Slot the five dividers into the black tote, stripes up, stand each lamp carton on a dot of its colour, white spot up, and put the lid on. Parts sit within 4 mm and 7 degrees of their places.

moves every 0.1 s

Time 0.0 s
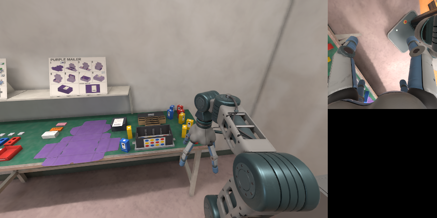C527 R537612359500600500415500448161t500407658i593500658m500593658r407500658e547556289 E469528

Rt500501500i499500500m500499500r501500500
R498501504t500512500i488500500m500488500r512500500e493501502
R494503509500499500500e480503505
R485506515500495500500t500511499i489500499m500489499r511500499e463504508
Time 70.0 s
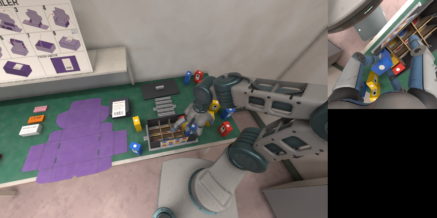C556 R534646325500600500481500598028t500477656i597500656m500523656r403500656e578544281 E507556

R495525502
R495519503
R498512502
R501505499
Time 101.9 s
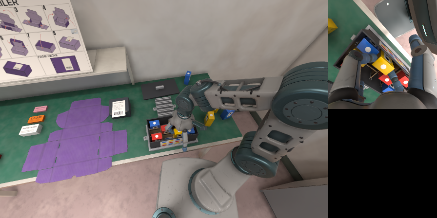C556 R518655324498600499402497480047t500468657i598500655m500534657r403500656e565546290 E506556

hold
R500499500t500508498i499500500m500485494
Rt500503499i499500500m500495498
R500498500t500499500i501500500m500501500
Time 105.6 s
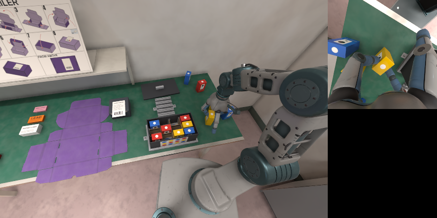C556 R566657351500600500401500513028t500477656i612500648m500523657r388500648e577548295 E506556

R495462499500507500500i493500505r507500505
R489455498499513500500i494500504r506500504
R477452497499522500500
R465454495499528500500i499500500r500500499
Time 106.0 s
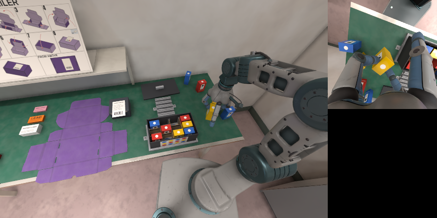C556 R561639350500600500405500532028t500477656i605500653m500523657r395500653e577545286 E506556

R453463493499531500500
R446474491499532500500i499500500r501500500
R440485490500532501500i496500502r506500503
R438493490500532501500
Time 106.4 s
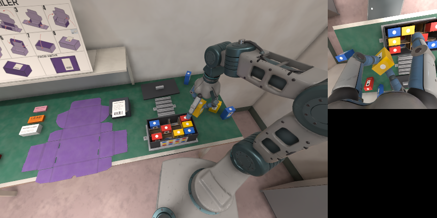C556 R540627347501600501429500571028t500477656i603500653m500523657r397500653e574544285 E506556

R437499490499532501500i495500502r506500503
R438502490499531501500
R442504490499526501500i497500501
R448506491500521501500
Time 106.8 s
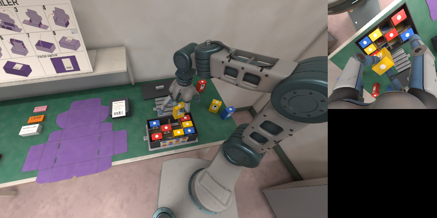C556 R514628342501600500466500594028t500477656i598500655m500523657r402500656e565545294 E506556

R458509493500514501500
R469511495500507501500
R481510497500503501500
R491509498
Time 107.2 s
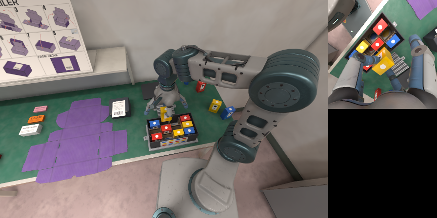C556 R501632340500600500480500598028t500477656i598500655m500523657r402500656e556545299 E506556

R497505499
Re500506500
Re500506499
Re500506499
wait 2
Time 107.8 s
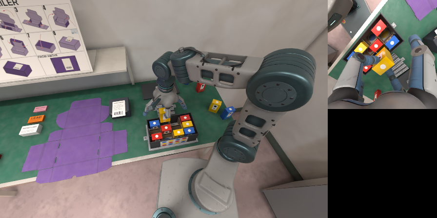C556 R500633340500600500480500598028t500477656i598500655m500523657r402500656e556545300 E506556

R502505503497500502500
R504511506494500505500
R505519507492500506500
R504523505493500506500
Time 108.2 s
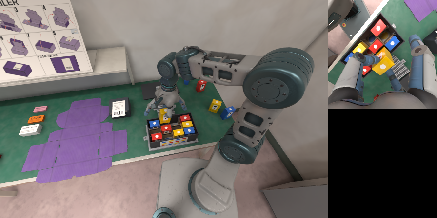C556 R501638341495600493480506598028t500477656i598500655m500523657r402500656e555546303 E506556

R501522502495500504500
R501518501
R502511502
R503505503501500500500
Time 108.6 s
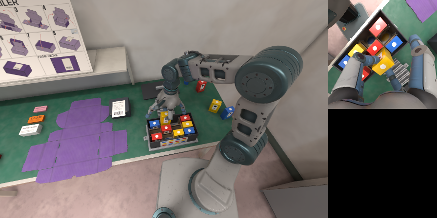C556 R501645342491599488480510597028t500477656i598500655m500523657r402500656e553547306 E506556

R500505500503500499500
R497509496505500497500
R495515493507500495500
R495518492507500495500
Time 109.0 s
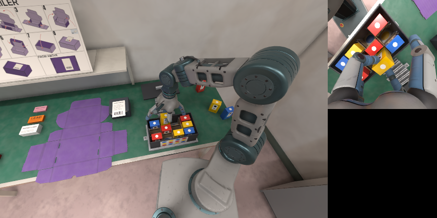C556 R501650341495600495480504598028t500477656i598500655m500523657r402500656e551547305 E506556

R497516493506500496500
R498511495504500497500
R500505498
R500501500501500500500
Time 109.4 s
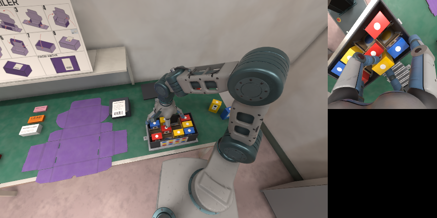C556 R500655340500600501480499598028t500477656i598500655m500523657r402500656e548548305 E506556

hold
hold
Rt500507497m500488495
Rt500503499m500496498
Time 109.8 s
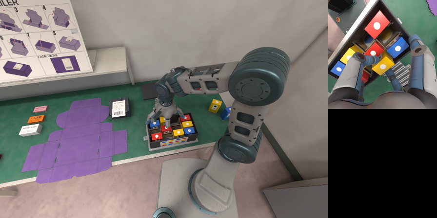C556 R500655340499600501480499598028t500477656i598500655m500524657r402500656e548548305 E506556

R499498500t500499500m500501500
R500497500t500497500m500503500
R503493504t500495500m500504500
R509489510t500486500i512500493m500513500r487500493
